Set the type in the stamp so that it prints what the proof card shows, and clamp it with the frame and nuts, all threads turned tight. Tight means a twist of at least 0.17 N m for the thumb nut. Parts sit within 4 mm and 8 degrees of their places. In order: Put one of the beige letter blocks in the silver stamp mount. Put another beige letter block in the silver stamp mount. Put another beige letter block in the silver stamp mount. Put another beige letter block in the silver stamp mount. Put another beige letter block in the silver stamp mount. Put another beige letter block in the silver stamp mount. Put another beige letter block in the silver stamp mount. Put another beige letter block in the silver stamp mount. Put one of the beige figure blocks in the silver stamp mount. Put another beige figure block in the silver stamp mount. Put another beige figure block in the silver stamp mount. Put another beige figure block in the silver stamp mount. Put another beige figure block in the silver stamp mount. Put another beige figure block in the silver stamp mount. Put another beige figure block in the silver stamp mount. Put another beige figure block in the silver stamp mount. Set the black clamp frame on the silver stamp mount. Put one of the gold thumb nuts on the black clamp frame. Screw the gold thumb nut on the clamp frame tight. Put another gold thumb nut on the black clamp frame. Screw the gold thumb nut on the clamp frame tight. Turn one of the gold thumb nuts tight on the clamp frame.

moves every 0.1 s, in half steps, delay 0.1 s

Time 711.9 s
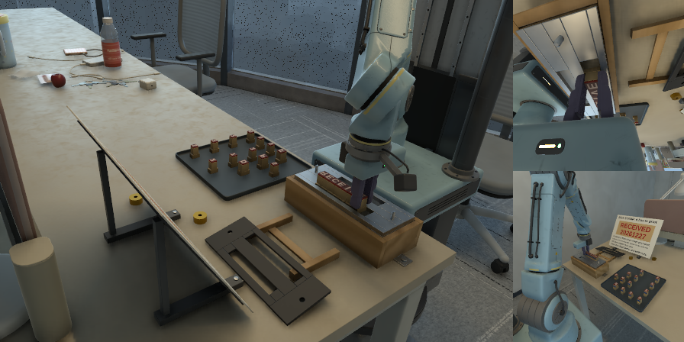C529 R545602400501600499419500441017e559498460

hold
R500500500500500500510
hold
hold
hold
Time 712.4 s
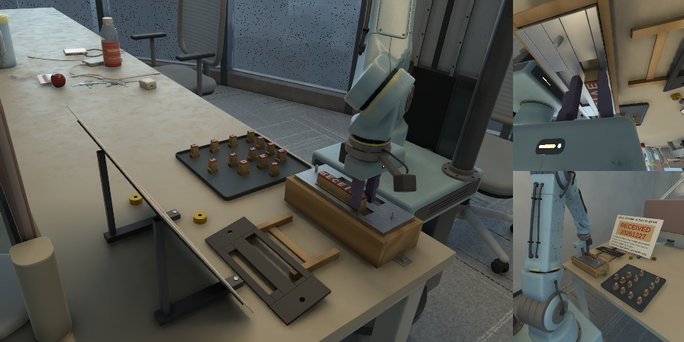C529 R544602400501600499419500441027e559498460

hold
R499500499
R497498497
R497482497
R496464504
R482452519
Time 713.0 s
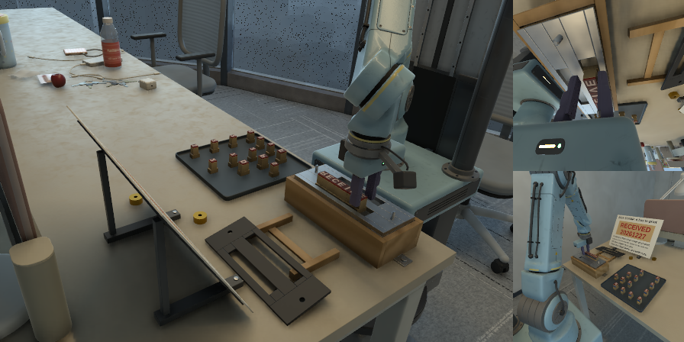C529 R544598400501600499419500441027e559497462

R463448534
R443466553
R429490568
R423500576
R423500576
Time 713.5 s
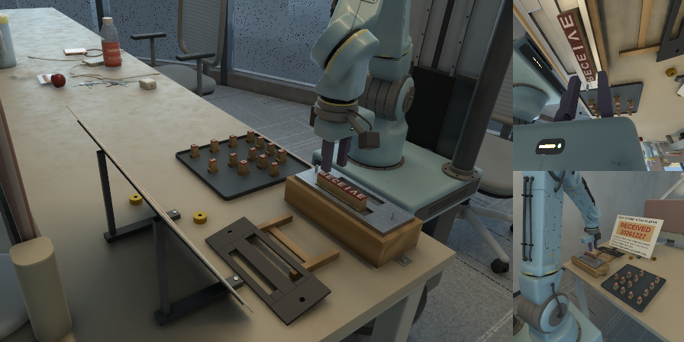C529 R528591415501600499419500441027e558493474

R423500576
R424500574
R424500574
R424502571
R425506573
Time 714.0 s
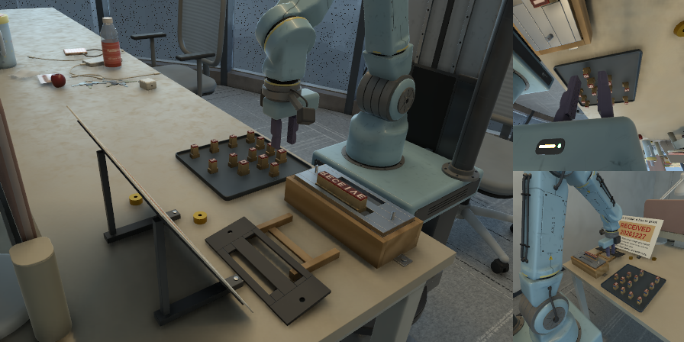C529 R506591435501600499419500441027e553492481

R433512564501500501500
R447524552
R461538537
R474552525
R486558515e459518492
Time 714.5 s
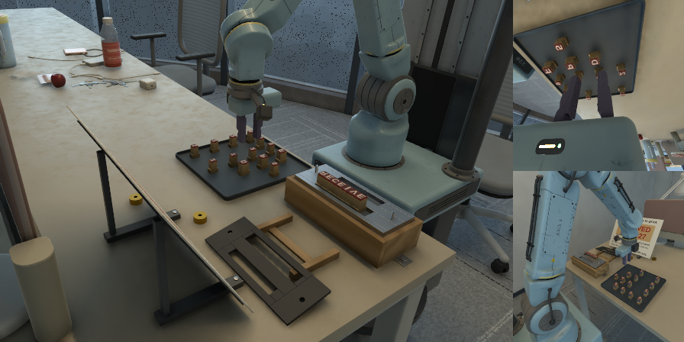C529 R493600448500600500419500441027e544495482

R495552506
R497538503
R500520500
hold
hold
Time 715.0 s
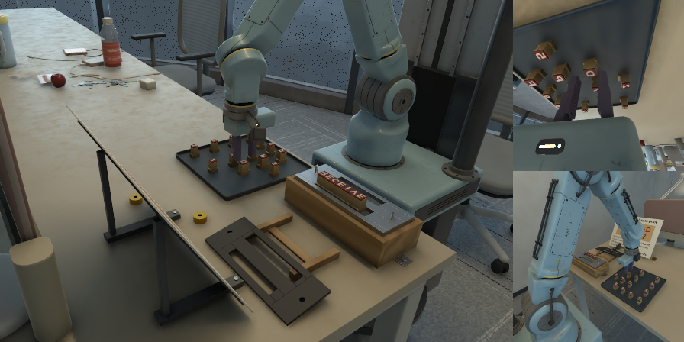C529 R492608449500600500419500441027e538498480

hold
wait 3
R501510501
R503520500
R503524500
R501524501
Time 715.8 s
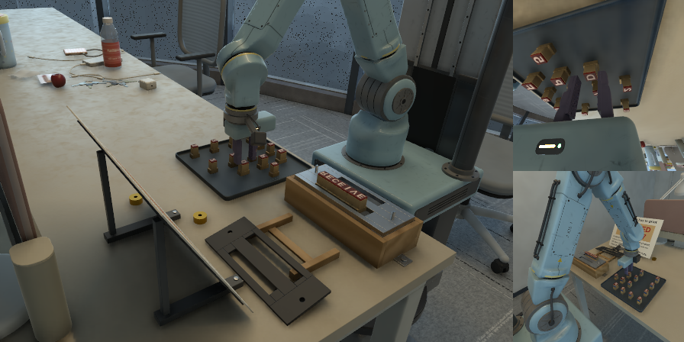C529 R493612449500600500419500441027e536499479

R501520501
R501514501
R501506501
hold
hold
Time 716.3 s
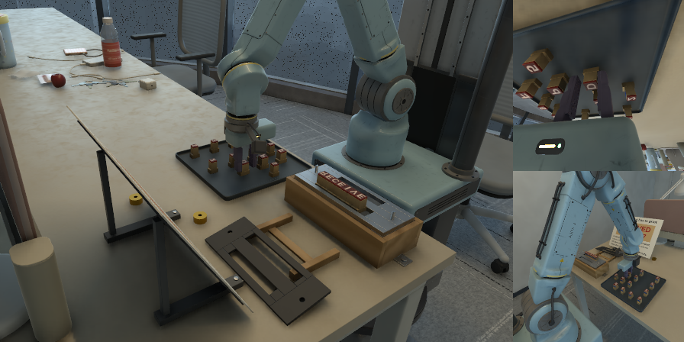C529 R493615449500600500419500441027e535500478

R500500500500500500482
hold
hold
hold
hold
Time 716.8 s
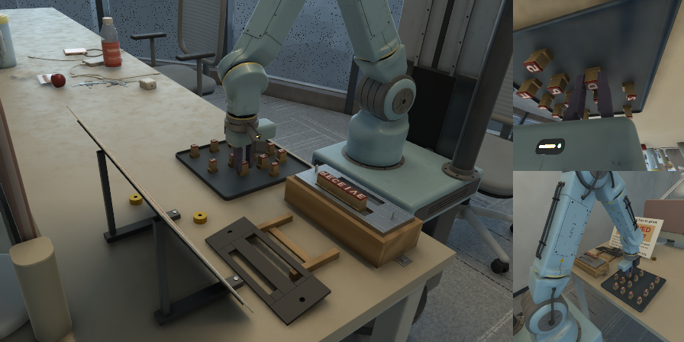C529 R493615449500600500419500441017e535500478

hold
R500490500
R500472500
R501446499
R500420497
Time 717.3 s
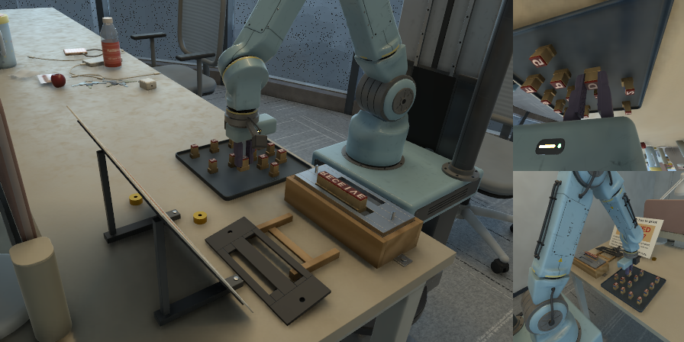C529 R493609449500600500419500441017e538498480

R512410487
R533416467
R553442445
R568472432
R576492423
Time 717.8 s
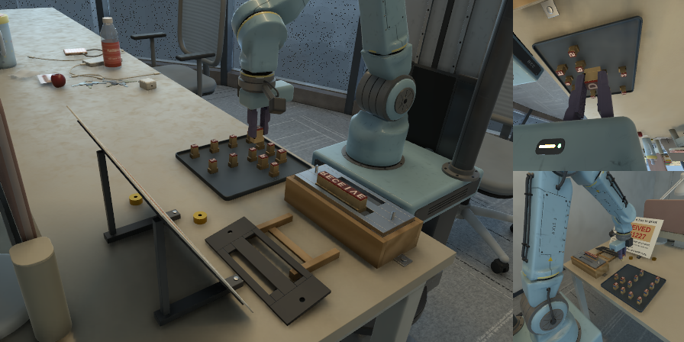C529 R504590438500600500419500441017e553492482

R576500423
R577500422
R576500423
R577500424
R579502423
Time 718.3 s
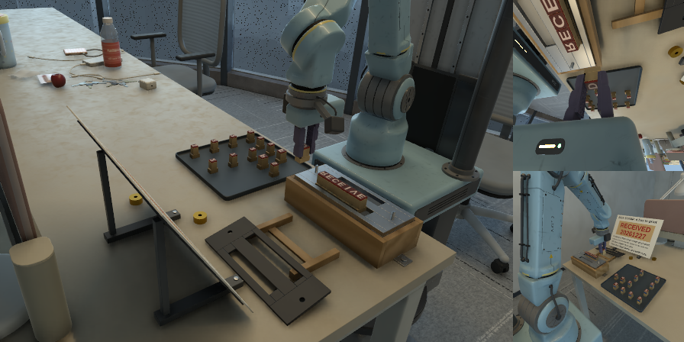C529 R525590417500600500419500441017e558492475

R577500422e507510466
R576500423
R568502432
R556506445
R538514462
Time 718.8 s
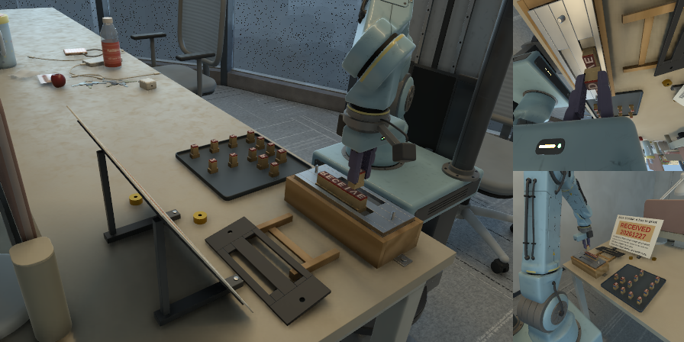C529 R545591398500600500419500441017e561495464

R520528481
R507536493
R500536500
R499526504
R499512501
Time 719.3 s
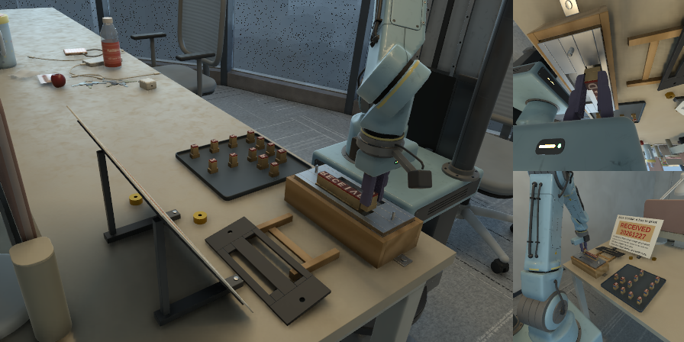C529 R547599396500600500419500441017e560498459

R499502501
hold
hold
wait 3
R499502501
R497504503
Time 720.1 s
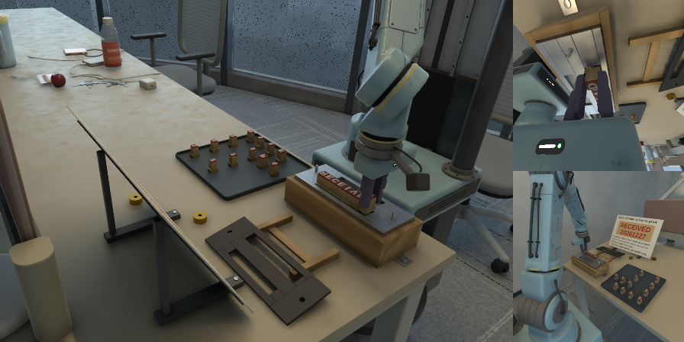C529 R547599396500600500419500441017e560498459

R499506501
R501508501
R501508501
R500508500
R500508500
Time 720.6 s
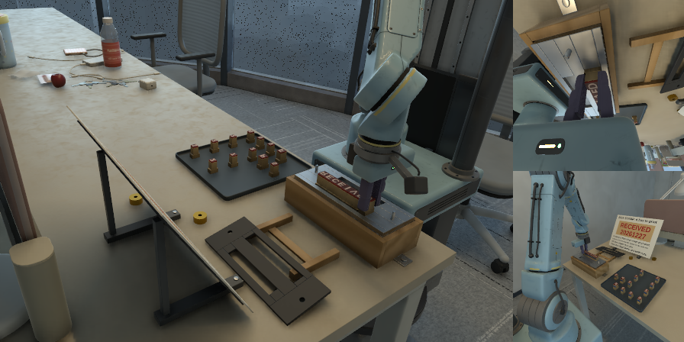C529 R547601396500600500419500441017e559499458

R500508500
hold
hold
R500502500500500500510
R500502500500500500508
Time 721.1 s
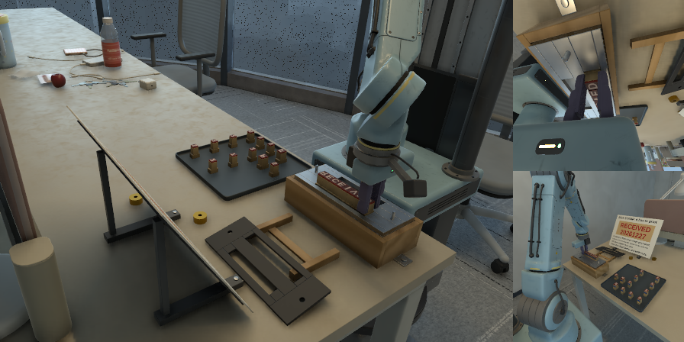C529 R547602396500600500419500441020e559499458

hold
hold
R500500500
R499500499
R497498497
R497482497
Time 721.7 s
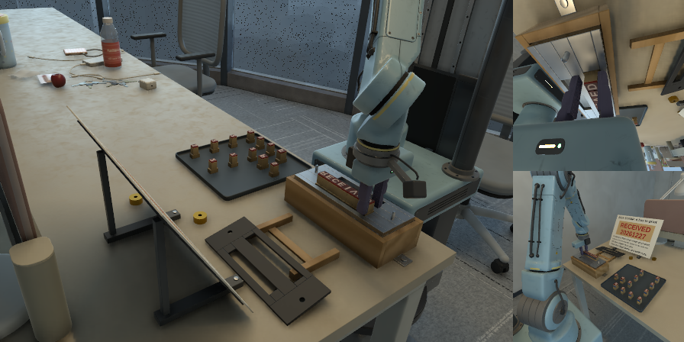C529 R547602396500600500419500441025e559499457

R497462503
R485450522
R469450542
R453466566
R443488583
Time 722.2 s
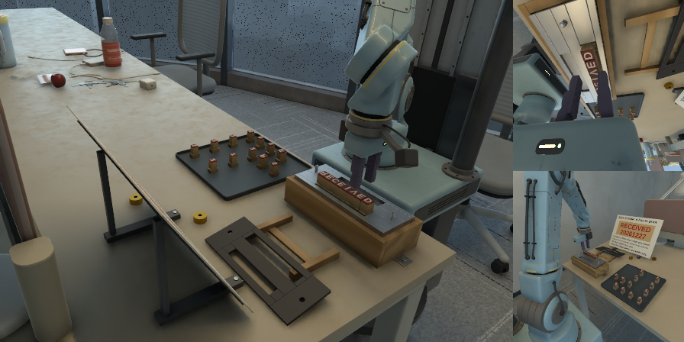C529 R540591405500600500419500441025e561494468

R437500589
R437500589
R439500588
R439500588
R439500590
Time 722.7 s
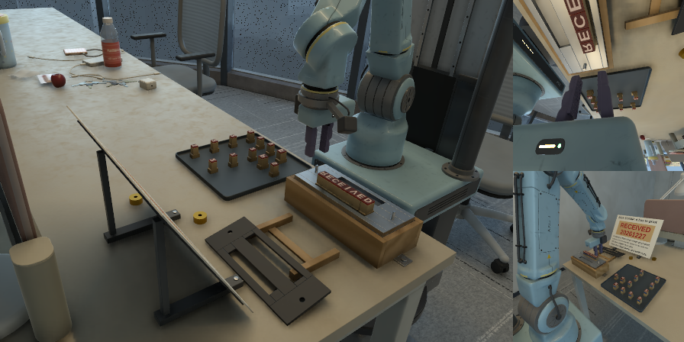C529 R523591429500600500419500441025e560490481

R439500588
R439500588
R437502589
R441504585
R445512577
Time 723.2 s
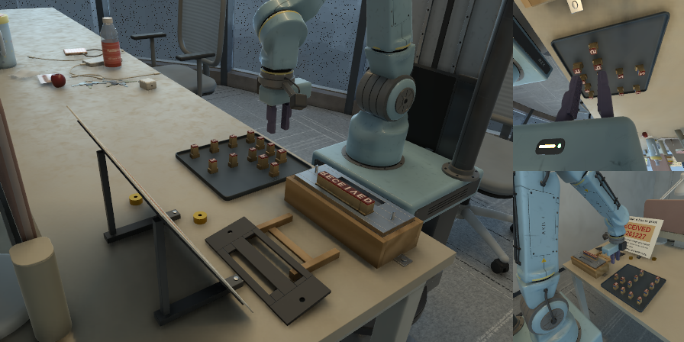C529 R506592453500600500419500441025e557489489

R456524563
R468538547
R480550531500500500500
R487556518e454516493
R492552509
